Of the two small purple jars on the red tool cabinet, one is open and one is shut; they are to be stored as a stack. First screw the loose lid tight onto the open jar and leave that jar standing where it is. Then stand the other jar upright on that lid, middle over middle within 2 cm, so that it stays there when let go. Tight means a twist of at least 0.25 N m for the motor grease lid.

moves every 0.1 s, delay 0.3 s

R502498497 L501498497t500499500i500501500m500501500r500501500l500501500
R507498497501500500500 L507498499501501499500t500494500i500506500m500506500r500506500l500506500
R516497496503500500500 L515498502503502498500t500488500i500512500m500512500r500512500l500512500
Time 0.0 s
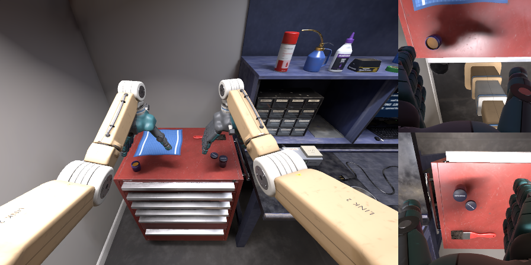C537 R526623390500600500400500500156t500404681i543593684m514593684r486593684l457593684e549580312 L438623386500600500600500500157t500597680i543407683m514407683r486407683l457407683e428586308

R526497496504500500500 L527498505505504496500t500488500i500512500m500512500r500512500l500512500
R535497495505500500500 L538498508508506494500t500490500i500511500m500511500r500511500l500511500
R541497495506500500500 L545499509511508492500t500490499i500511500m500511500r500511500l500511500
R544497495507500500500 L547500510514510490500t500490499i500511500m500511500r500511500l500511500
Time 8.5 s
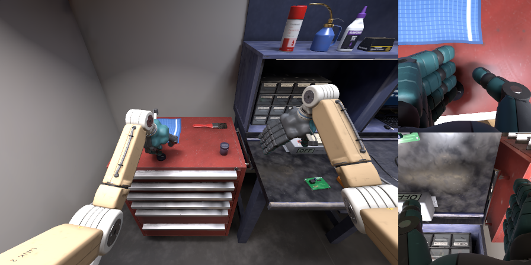C537 R594618387500597525400500500156t500404681i543593684m514593684r486593684l457593684e600590295 L455630400512587549599487499033t500530681i543471684m514471684r486471684l457471684e433608291

L491497489477486502500
L491500488479487503500
L492501489483489504500
L495500492490494502500
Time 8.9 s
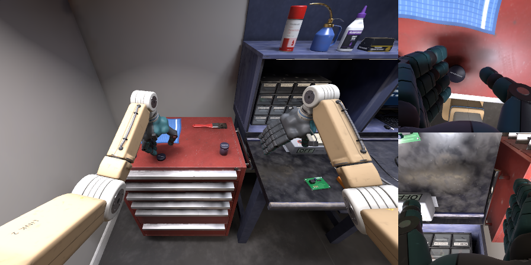C537 R594618387500597525400500500156t500404681i543593684m514593684r486593684l457593684e599590295 L452628396504598520597491521056t500542681i543460684m514460684r486460684l457460684e434594304

hold
hold
hold
L499507496
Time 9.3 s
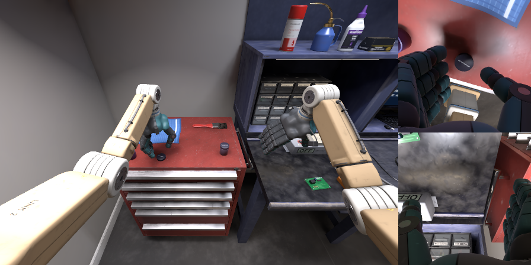C537 R594618387500597525400500500156t500404681i543593684m514593684r486593684l457593684e599590294 L450629392500600499594501535057t500543681i543460684m514460684r486460684l457460684e436582312

L500516493
L500522492501500501500
L500522494
L500518496
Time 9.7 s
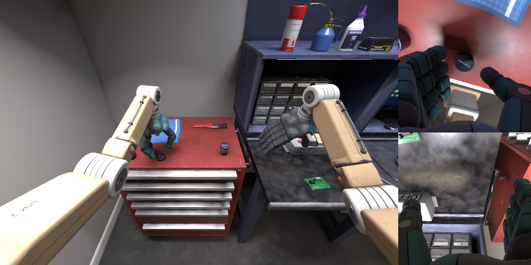C537 R594618387500597525400500500156t500404681i543593684m514593684r486593684l457593684e600590294 L450631392500600500594501534057t500543681i543460684m514460684r486460684l457460684e436582311

L499511498
L499507498
L499507497
hold
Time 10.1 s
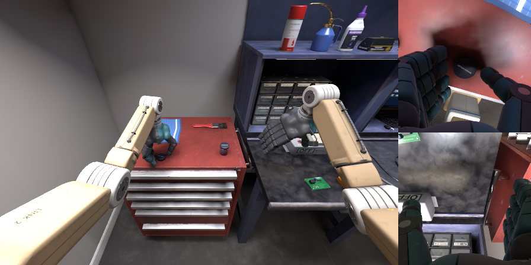C537 R594618387500597525400500500156t500404681i543593684m514593684r486593684l457593684e600590294 L450640391499600500594501534057t500543681i543460684m514460684r486460684l457460684e437588308

Lt500501500
Lt500502500
hold
Lt500498501i500504500m500504500r500504500l500504500
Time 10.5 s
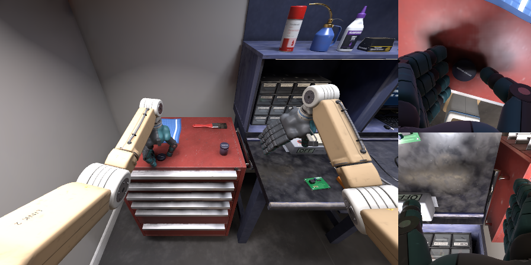C537 R594618387500597525400500500156t500404681i543593684m514593684r486593684l457593684e599590295 L450642391499600501594500534057t500542680i543460684m514460684r486460684l457460684e437588308

Lt500492501i500509500m500509500r500509500l500509500
L498500497t500489501i500513500m500513500r500513500l500513500
Lt500488500i500513500m500513500r500513500l500513500
L497501497t500488500i500506500m500506500r500506500l500506500
Lt500498499i500501499m500501499r500501499l500501499
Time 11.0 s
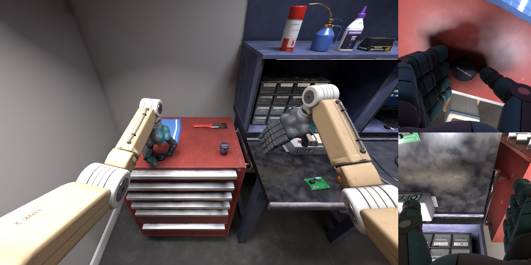C537 R594618387500597525400500500156t500404681i543593684m514593684r486593684l457593684e599590295 L450642391500600501594500534053t500541680i543463684m514463684r486463684l457463684e437588308

Lt500497499i500500499m500500499r500500499l500500499
hold
hold
hold
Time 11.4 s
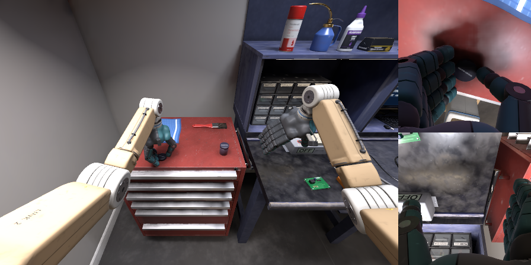C537 R594618387500597525400500500156t500404681i543593684m514593684r486593684l457593684e599590295 L450642391500600501594500534038t500536681i543472684m514472684r486472684l457472684e437588308

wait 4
L497494497499499501500
L497486497499497501500
L496473498500493500500
L492464498500486500500t500497499i500502500m500502500r500502500l500502500
L478461499500478500500
L463464499500471500500t500495500i500504500m500504500r500504500l500504500
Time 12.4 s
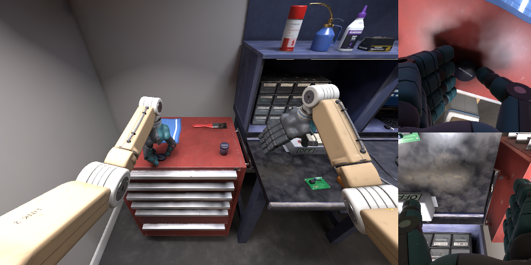C537 R594618387500597525400500500156t500404681i543593684m514593684r486593684l457593684e599590294 L450639391499600500593501536037t500534680i543472683m514472683r486472683l457472683e437587308

L451474499499467499500
L446482499499467499500
L445489499499471500500t500501500i500500501m500500501r500500501l500500501
L453494499500478500500t500498500i500501500m500501500r500501500l500501500
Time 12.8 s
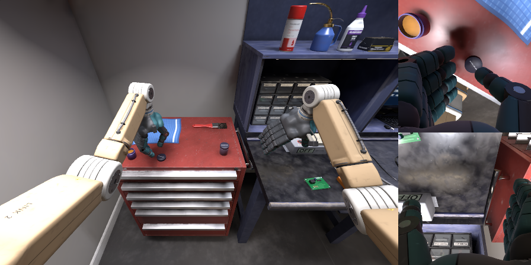C537 R594618387500597525400500500156t500404681i543593684m514593684r486593684l457593684e599590294 L444626391499600500581501558033t500532680i543474683m514474683r486474683l457474683e430583311

L475497498500489500500i500501500m500501500r500501500l500501500
L494498498500497501500
L502498498t500498500
Lt500500501
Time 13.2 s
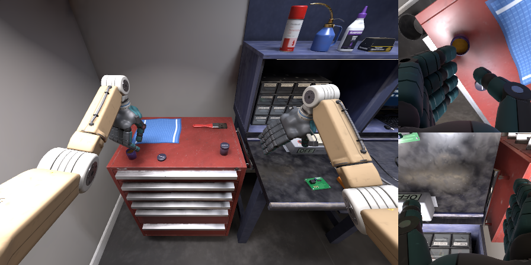C537 R594618387500597525400500500156t500404681i543593684m514593684r486593684l457593684e600590294 L420620391500600499544501590028t500530680i543476684m514476684r486476684l457476684e418577311

Lt500499500i500499500m500499500r500499500l500499500
hold
L501499497500501500500t500502500i500497500m500497500r500497500l500497500
R499498498 L509501497500505500500t500508500i500491500m500491500r500491500l500491500
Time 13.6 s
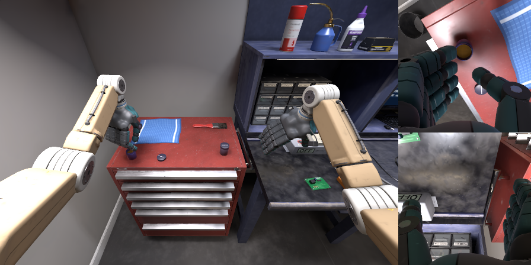C537 R594618387500597525400500500156t500404681i543593684m514593684r486593684l457593684e600590294 L418620391499600499541502591025t500528680i543477684m514477684r486477684l457477684e417577311

L519504498500511500500t500513500i500486500m500486500r500486500l500486500
L528506498500519500500t500514500i500486500m500486500r500486500l500486500
L533507498501526499500
L534508497501529499500
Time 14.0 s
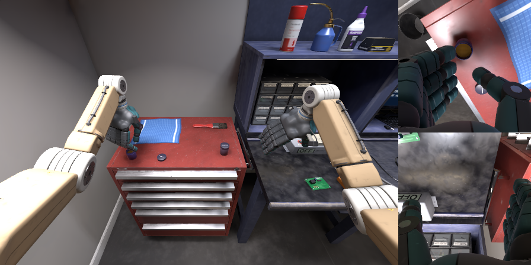C537 R594618387500597525400500500156t500404681i543593684m514593684r486593684l457593684e600590294 L420620391499600498544502590030t500529680i543473684m514473684r486473684l457473684e418578311

L533508497500529500500
L533508497500529500500
L533508498500527499500
L529507498500521499500
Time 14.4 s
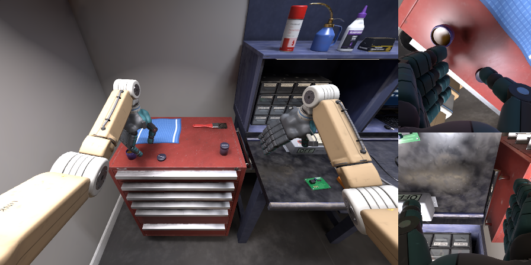C537 R594618387500597525400500500156t500404681i543593684m514593684r486593684l457593684e600590294 L431623391500600499569501572055t500541680i543460684m514460684r486460684l457460684e425581311

L521504498500513500500
L511501497501506500500
hold
L498499497500500499500
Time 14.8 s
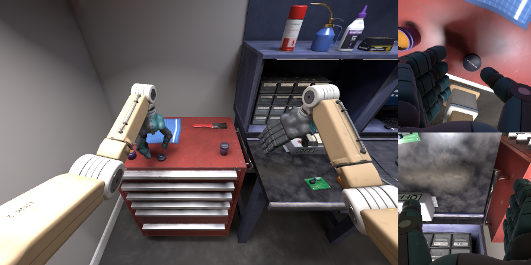C537 R594618387500597525400500500156t500404681i543593684m514593684r486593684l457593684e600590294 L446628391499600499592501538058t500543680i543459684m514459684r486459684l457459684e434583311

L498498498
hold
hold
hold
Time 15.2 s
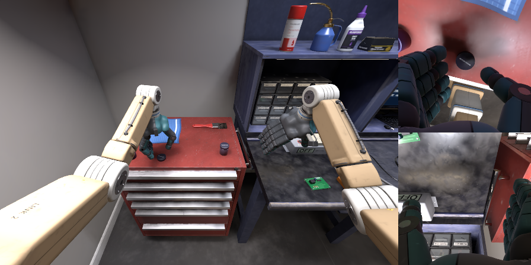C537 R594618387500597525400500500156t500404681i543593684m514593684r486593684l457593684e599590294 L450629391499600500595501530058t500543680i543459684m514459684r486459684l457459684e436584310

hold
L498498498
hold
hold
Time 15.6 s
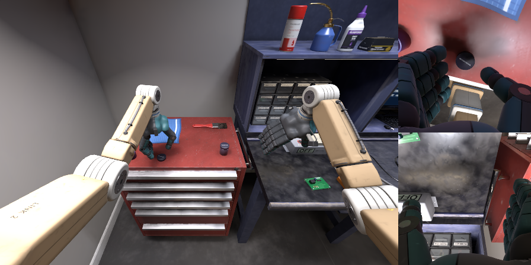C537 R594618387500597525400500500156t500404681i543593684m514593684r486593684l457593684e600590294 L450629391500600500595501530058t500543680i543459684m514459684r486459684l457459684e436584311

hold
L499506499
L499515500
L498521500
L498521499
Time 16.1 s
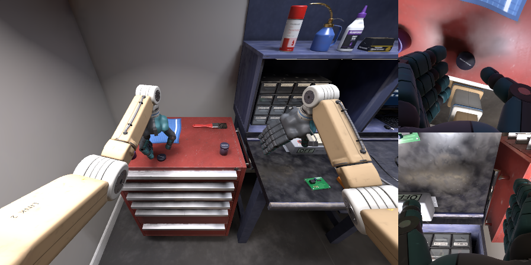C537 R594618387500597525400500500156t500404681i543593684m514593684r486593684l457593684e600590294 L450629391500600500595501530058t500543680i543459684m514459684r486459684l457459684e436583311

L499517498
L500511498501500501500
L500507498
L499506497
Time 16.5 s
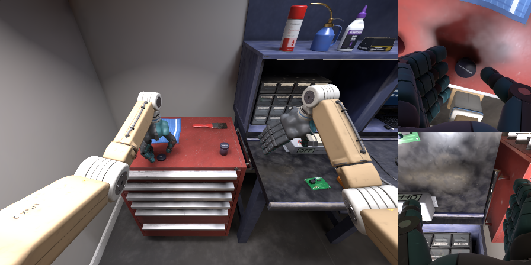C537 R594618387500597525400500500156t500404681i543593684m514593684r486593684l457593684e599590294 L449637392499600499595501530058t500543680i543459684m514459684r486459684l457459684e437585310

L498503497
Lt500501500
hold
hold
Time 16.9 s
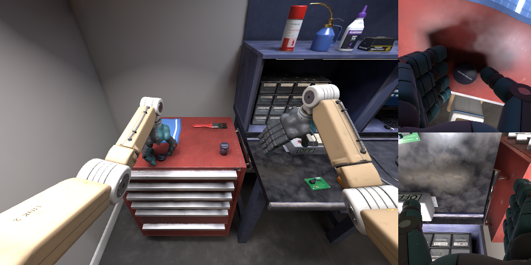C537 R594618387500597525400500500156t500404681i543593684m514593684r486593684l457593684e599590294 L450642392499600500595501530058t500543680i543459684m514459684r486459684l457459684e438586309

Lt500498500i500503500m500503500r500503500l500503500
L499500497t500492500i500509500m500509500r500509500l500509500
Lt500488500i500512500m500512500r500512500l500512500
Li500513500m500513500r500513500l500513500
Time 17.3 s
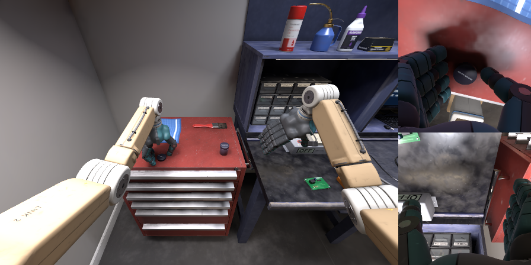C537 R594618387500597525400500500156t500404681i543593684m514593684r486593684l457593684e599590295 L450642392499600500595501530058t500543680i543459684m514459684r486459684l457459684e437586310

Lt500488500i500506500m500506500r500506500l500506500
Lt500501500i500506500m500506500r500501500l500506500
Lt500498499i500501499m500501499r500501499l500501499
Lt500497499
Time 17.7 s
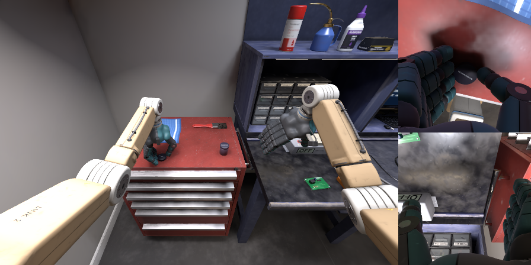C537 R594618387500597525400500500156t500404681i543593684m514593684r486593684l457593684e599590295 L450642392499600500595501530040t500536680i543470684m514470684r486470684l457470684e437586309

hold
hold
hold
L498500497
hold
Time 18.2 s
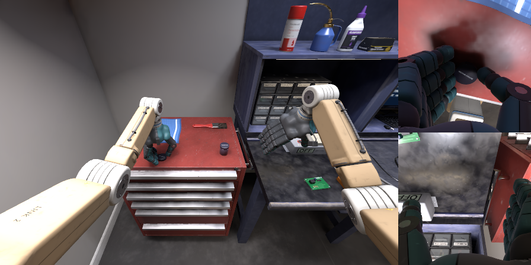C537 R594618387500597525400500500156t500404681i543593684m514593684r486593684l457593684e599590295 L450642392499600500595501530039t500536680i543472683m514472683r486472683l457472683e437586309

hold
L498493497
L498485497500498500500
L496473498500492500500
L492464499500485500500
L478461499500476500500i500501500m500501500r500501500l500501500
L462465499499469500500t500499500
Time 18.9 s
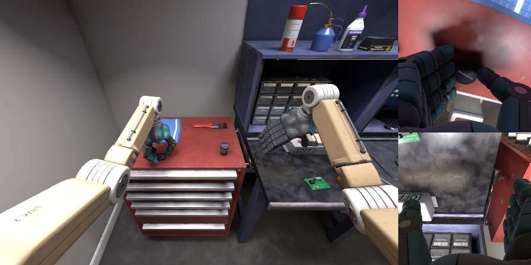C537 R594618387500597525400500500156t500404681i543593684m514593684r486593684l457593684e599590294 L450639392499600500595501531038t500535680i543472683m514472683r486472683l457472683e437586309

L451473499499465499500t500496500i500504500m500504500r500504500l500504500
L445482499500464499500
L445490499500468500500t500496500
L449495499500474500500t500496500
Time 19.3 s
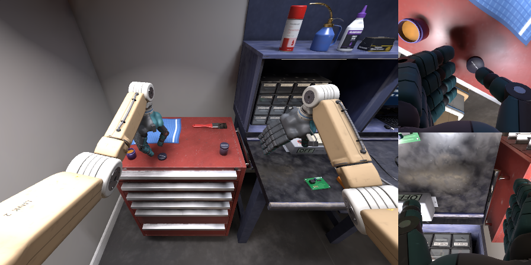C537 R594618387500597525400500500156t500404681i543593684m514593684r486593684l457593684e599590294 L441624392499600500579501561035t500533680i543473683m514473683r486473683l457473683e430581312

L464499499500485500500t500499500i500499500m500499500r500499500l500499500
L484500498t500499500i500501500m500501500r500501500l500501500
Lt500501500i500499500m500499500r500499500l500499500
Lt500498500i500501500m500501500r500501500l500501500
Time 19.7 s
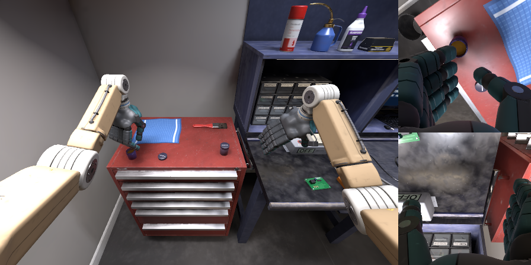C537 R594618387500597525400500500156t500404681i543593684m514593684r486593684l457593684e600590294 L419620393500600499542501591028t500530680i543476683m514476683r486476683l457476683e418575312

R500498498 L505499497500506500500t500499500i500499500m500499500r500499500l500499500
L512500497500517499500t500506501i500493501m500493501r500493501l500493501
L518500497500528499500t500513501i500486501m500486501r500486501l500486501
L520500497501535500500t500515500i500485500m500485500r500485500l500485500
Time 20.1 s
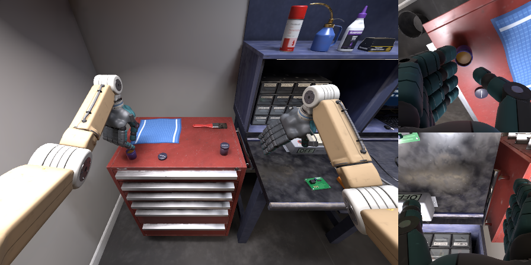C537 R594618387500597525400500500156t500404681i543593684m514593684r486593684l457593684e600590294 L414620393500600499538501592027t500529680i543476683m514476683r486476683l457476683e415574312

L520501497501538500500
L518501497500538499500t500507500
L516500498500538499500
L515500498501538500500
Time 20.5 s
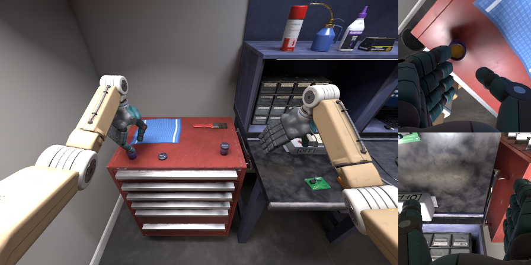C537 R594618387500597525400500500156t500404681i543593684m514593684r486593684l457593684e600590294 L421621393500600499570500572046t500536681i543465684m514465684r486465684l457465684e419576312

L515500497501538500500
L515500497500538499500
L514500498500538499500
L514500498500538500500
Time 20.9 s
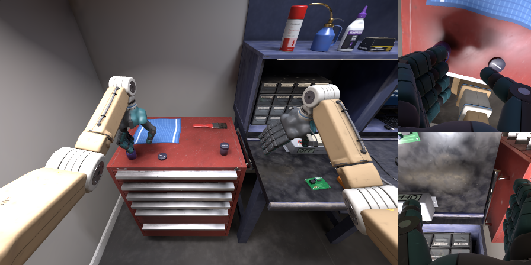C537 R594618387500597525400500500156t500404681i543593684m514593684r486593684l457593684e600590294 L429622393500600500598500521057t500542680i543460683m514460683r486460683l457460683e423578312

L514500497500538500500
L514500497500538500500
L514502497501538500500
L515503498501538500500
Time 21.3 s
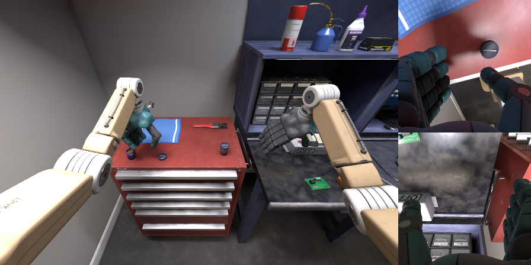C537 R594618387500597525400500500156t500404681i543593684m514593684r486593684l457593684e600590294 L435622392500600500593500464057t500543680i543460683m514460683r486460683l457460683e427579312

L516504498500538500500
L517505498500538500500
L516507498500535500500
L515510497500531500500
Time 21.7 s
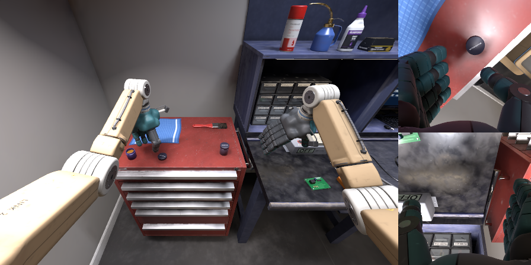C537 R594618387500597525400500500156t500404681i543593684m514593684r486593684l457593684e600590294 L442624392500600500558501419057t500543680i543460683m514460683r486460683l457460683e431581312

L510508497500521500500
L504503497500509500500
L499499498
hold
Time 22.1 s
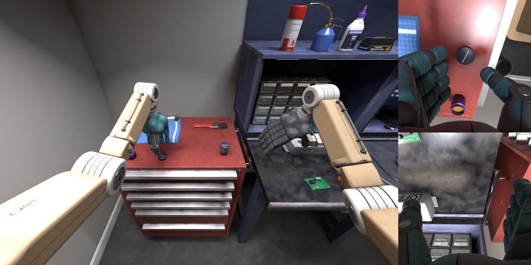C537 R594618387500597525400500500156t500404681i543593684m514593684r486593684l457593684e600590294 L449627392500600500509500400057t500543680i543460683m514460683r486460683l457460683e436582311

hold
L501506498501500499500
L502514498
L502521498
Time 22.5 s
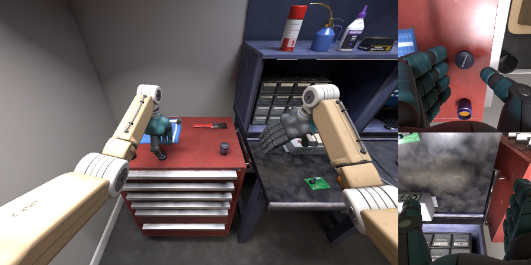C537 R594618387500597525400500500156t500404681i543593684m514593684r486593684l457593684e600590294 L451629392500600500500500400057t500543680i543460683m514460683r486460683l457460683e437582311

L501521499
L500517498
L499511497
L499507497
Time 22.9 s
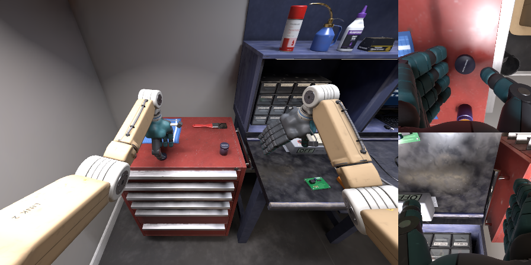C537 R594618387500597525400500500156t500404681i543593684m514593684r486593684l457593684e600590294 L451633393500600501500501400057t500543680i543460683m514460683r486460683l457460683e437584310

L499506497
hold
L499501497
Lt500501500
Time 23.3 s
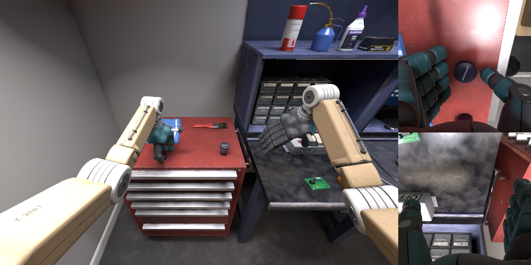C537 R594618387500597525400500500156t500404681i543593684m514593684r486593684l457593684e599590294 L452641393500600501500501400057t500543680i543460683m514460683r486460683l457460683e438586309

hold
Lt500497500i500502500m500502500r500502500l500502500
L499500494t500499500i500501500m500501500r500501500l500501500
L499499490t500497500
L499498486t500497500i500501500m500501500r500501500l500501500
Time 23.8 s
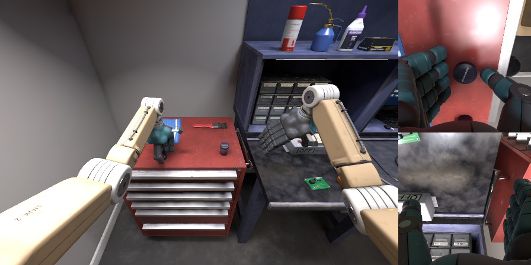C537 R594618387500597525400500500156t500404681i543593684m514593684r486593684l457593684e599590295 L452642393500600501500501400057t500543680i543460683m514460683r486460683l457460683e438585310

L498499484
L498499483i500502500m500502500r500502500l500502500
L499499484t500498500
L500499486i500502500m500502500r500502500l500502500
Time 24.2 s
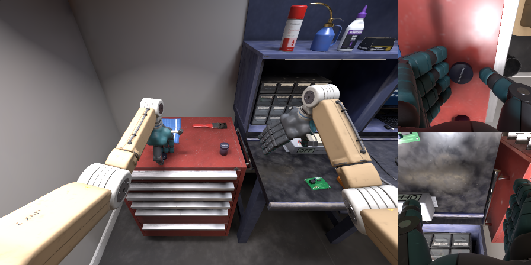C537 R594618387500597525400500500156t500404681i543593684m514593684r486593684l457593684e599590294 L452642390500600501500501400054t500540680i543461683m514461683r486461683l457461683e437589307

L500498489
L499499492502500500500t500498500i500502500m500502500r500502500l500502500
L499500496505500500500t500493500i500507500m500507500r500507500l500507500
Lt500489500i500512500m500512500r500512500l500512500
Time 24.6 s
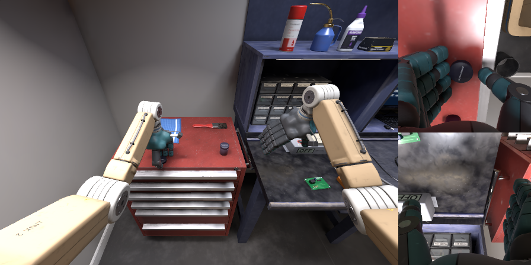C537 R594618387500597525400500500156t500404681i543593684m514593684r486593684l457593684e600590295 L452642384500600502501502400050t500538680i543462683m514462683r486462683l457462683e437596303

L499499498i500511500m500511500r500511500l500511500
Lt500499500i500499500m500499500r500499500l500499500
hold
hold
